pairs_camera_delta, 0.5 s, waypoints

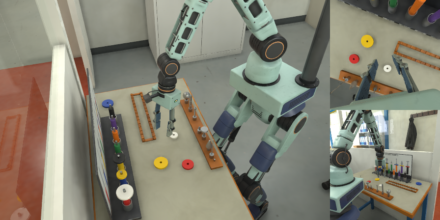R -6 70 1197, -6 81 59, -76 -42 50, 53. Base. Camera 946, -4 -74 -67

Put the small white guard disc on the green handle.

position x=+43 y=+5 z=+58 rotation rx=+0.5 ry=+0.8 rz=+0.5 | base forward=+0 left=+0 turn_left=+0.0
